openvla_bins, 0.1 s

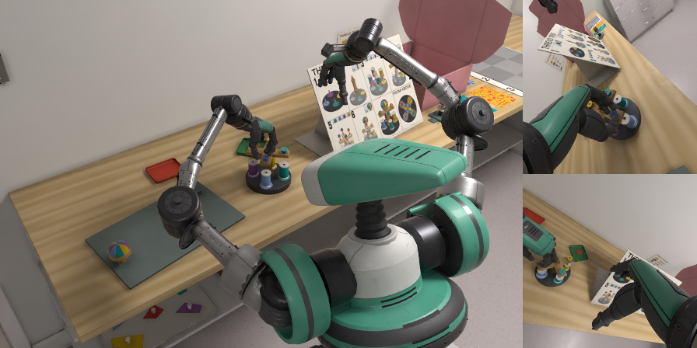R 198 -228 1350, 1 80 60, -42 -55 72, 96, tips 15 -12 123, 21 106 124, 4 106 125, -13 107 122, -28 104 102. L 4 -60 1425, 2 79 61, -78 40 -49, 23, tips 15 -29 124, 25 -66 125, 6 -67 125, -10 -43 57, -22 -41 52. Base. Camera 960, -1 -80 -61

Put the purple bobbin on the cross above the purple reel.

128 128 128 128 128 128 255 128 128 128 128 128 128 128 128 128 128 128 128 128 128 128 117 135 118 128 128 128 76 128 129 128 128 127 128 128 127 128 128 128 129 128 128 129 128 128 128
